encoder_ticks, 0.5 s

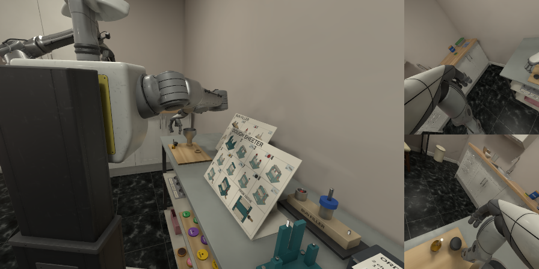R joints 73 42 -80 58 -65 44 139, 754 -105 122, -1 0 -100, 53 85 0, 58, tips 13 14 134, 26 88 135, 7 88 136, -11 43 71. L joints 89 74 -46 120 85 -97 65, 592 250 522, 0 0 -100, -100 0 0, 104, tips 9 10 133, 25 -112 135, 7 -113 135, -11 -113 131. Torso joints 767. Base. Camera -494 -376 491, 96 6 -29, 7 -100 4
2875,2524,1137,2703,1306,2550,3627,58,13,14,134,26,88,135,7,88,136,-11,43,71,3060,2892,1526,3415,3012,945,2790,104,9,10,133,25,-112,135,7,-113,135,-11,-113,131,767,0,0,2048

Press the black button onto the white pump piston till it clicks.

2843,2499,1133,2677,1301,2514,3608,57,12,13,134,26,88,135,7,88,136,-11,43,71,3060,2892,1526,3415,3012,945,2790,104,9,10,133,25,-112,135,7,-113,135,-11,-113,131,767,0,0,2048
